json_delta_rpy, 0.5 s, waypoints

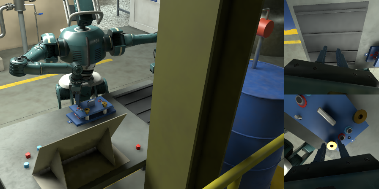R 293 -108 86, 1 0 -100, 94 -35 1, 38. L 358 382 168, -1 0 -100, -1 -100 0, 30. Base. Camera 1831 -435 1041, -78 38 -50, 40 91 6

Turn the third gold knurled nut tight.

{"right": {"position": {"x": 0.2, "y": 0.1, "z": 0.1}, "rotation": {"roll": -0.4, "pitch": 0.0, "yaw": 11.1}}, "left": {"position": {"x": -0.1, "y": 0.2, "z": 0.1}}, "base": {"forward": 0.1, "left": -0.2, "turn_left": 0.0}}
